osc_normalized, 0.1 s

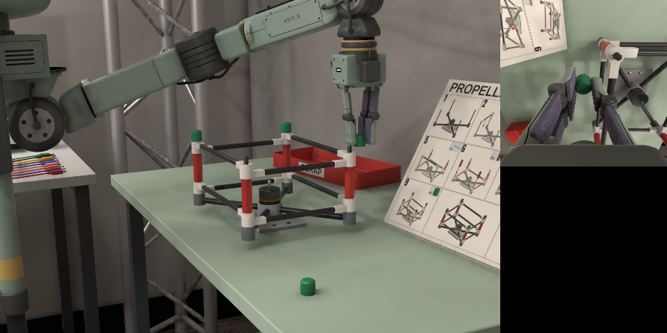R 664 -474 174, 0 0 -100, -97 22 0, 20. Base. Camera -239 -1395 389, 57 80 -21, 81 -58 -3

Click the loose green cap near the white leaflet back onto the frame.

[-0.079, -0.049, 0.062, 0.000, 0.000, 0.000, 1.00, 0.000, 0.000, 0.000]
